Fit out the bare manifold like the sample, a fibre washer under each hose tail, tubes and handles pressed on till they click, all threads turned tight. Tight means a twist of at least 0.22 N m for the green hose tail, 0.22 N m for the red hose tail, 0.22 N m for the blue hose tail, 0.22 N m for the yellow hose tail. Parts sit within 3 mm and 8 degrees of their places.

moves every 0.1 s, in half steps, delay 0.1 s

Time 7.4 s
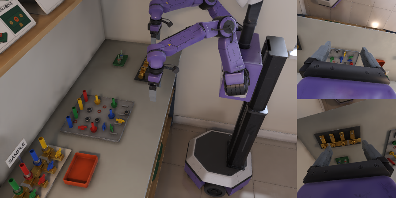C543 R509702593500600500475500403094e585650628 L506701477500600500475500403094e581634513

hold
R500494500 L500494500
R500480500e500482500 L500480500e500482500
R500462500e500464500 L500462500e500464500
R502450500e500450500 L502452500e500450500
R502452500e500450502 L502454500e500450500
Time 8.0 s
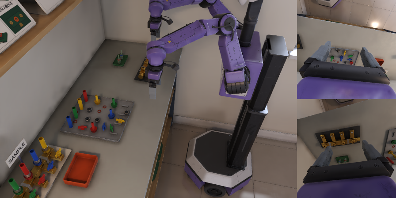C543 R509697593500600500475500403094e585647628 L506696477500600500475500403094e581631513

R500464500e500460502 L502464500e498460500
hold
hold
L498500502
hold
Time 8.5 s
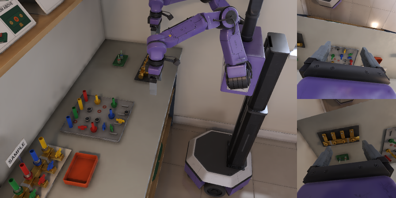C543 R509691593500600500475500403094e585640628 L506691477500600500475500403094e581624513

R502498500
hold
hold
Le507490482
Le512484465
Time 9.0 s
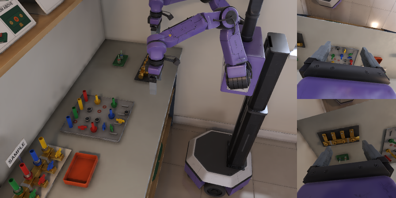C543 R509691593500600500475500403094e585640628 L506690477500600500475500403094e581624513

hold
Le506492480
hold
hold
L500500500
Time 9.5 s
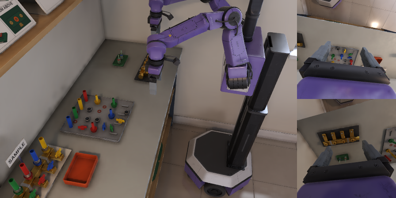C543 R509691593500600500475500403094e585640628 L506690477500600500475500403094e583621508

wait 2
B500500501
B500500505
B500500513
B500500521
L501500496 B500500529
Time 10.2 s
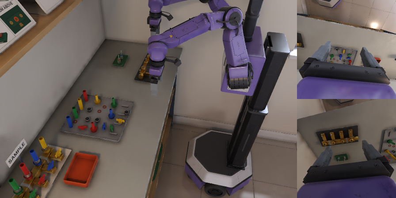C543 R508691590500600500477500403094e584640627 L508690474500600500477500403094e584621507

B500500536
B500500543
R500500498 B500500549
B500500555
L502500498 B500500560
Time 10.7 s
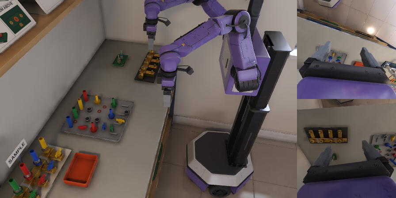C543 R502691569500600500492500400094e573640619 L520690455500600500492500400094e589621500

R502498498 B500500566
R502498498 B500500571
B500500575
B500500577
B500500580
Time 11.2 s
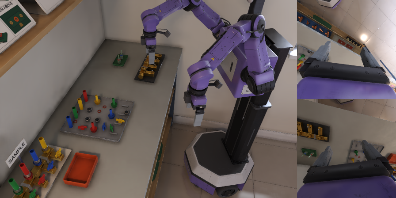C543 R500691533500600500518500402094e556640600 L547690428500600500518500402094e602621489

R500500500 B500500583
B500500585
R502500498 B500500585
L502500500 B500500585
B500500584
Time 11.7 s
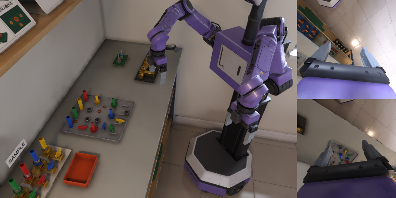C543 R510691492500600500547500412094e543640573 L587690406500600500547500412094e620621481

B500500583
B500500581
B500500578
B500500575
B500500571
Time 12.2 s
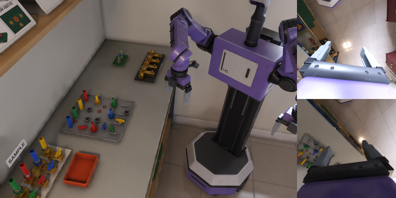C543 R531691456500600500571500430094e539640543 L631690397500600500571500430094e640621479

B500500566
R498498502 B500500560
L498498500 B500500555
B500500549
R498500502 B500500542
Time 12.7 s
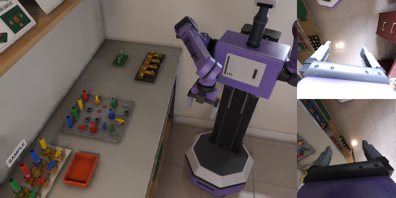C543 R554691435500600500586500448094e542640519 L664690400500600500586500448094e655621482

L498500500 B500500535
B500500528
B500500521
B500500513
R496500503 L496500501 B500500506
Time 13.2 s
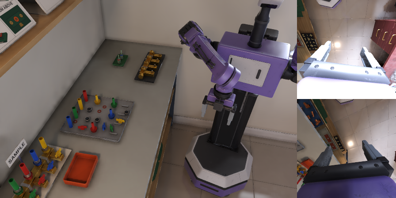C543 R567691426500600500591500458094e545640508 L680690403500600500591500458094e663621484

hold
hold
hold
hold
hold
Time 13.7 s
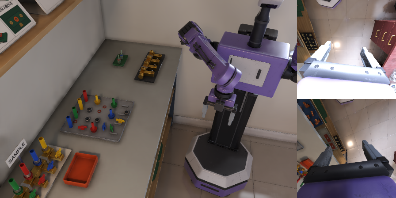C543 R567691426500600500591500458094e545639507 L680690404500600500591500459094e663621485

B502500500
B508500500
B518500500
B529500500
B538500500
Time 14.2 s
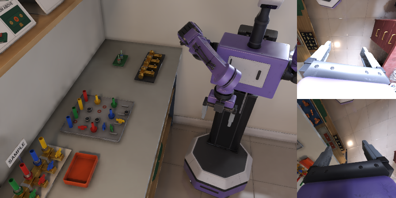C543 R565690423500600499591500458094e544639504 L679690400500600499591500459094e662621481

B546500500
B554500500
B560500500
B564500500
B567500500
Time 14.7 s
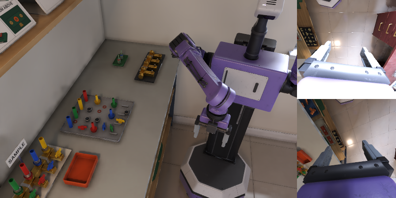C543 R554691397500600500591500458094e533639481 L667690374500600500591500459094e651621458

B569500501
B569500501
B568500500
B565500500
B560500500
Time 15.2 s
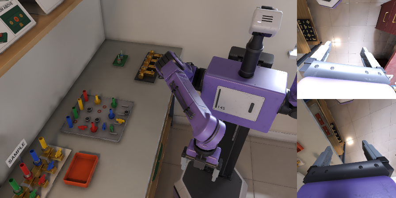C543 R538691363500600500591500459094e518639447 L652690340500600500591500459094e636621425

B553500500
B546500500
B538500500
B529500500
B519500500
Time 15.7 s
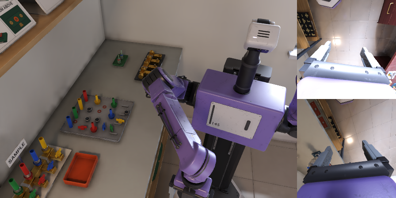C543 R528691339500600500591500459094e507639422 L641691317500600500591500459094e625621400

B509500500
hold
hold
hold
hold
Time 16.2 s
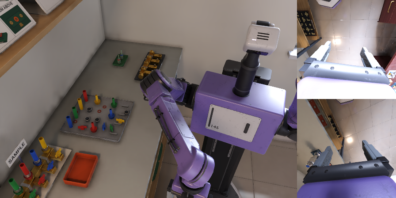C543 R527691337500600500591500459094e505639418 L640690315500600500591500459094e623621395

hold
hold
B500500497
B500500493
B500500489
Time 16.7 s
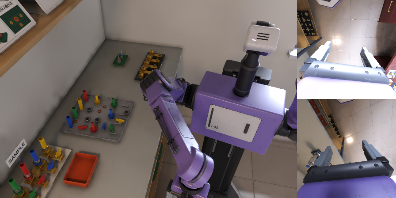C543 R526691337500600500591500458094e505639418 L639690314500600500591500458094e623621395

B500500485
B500500481
B500500476
B500500473
B500500469
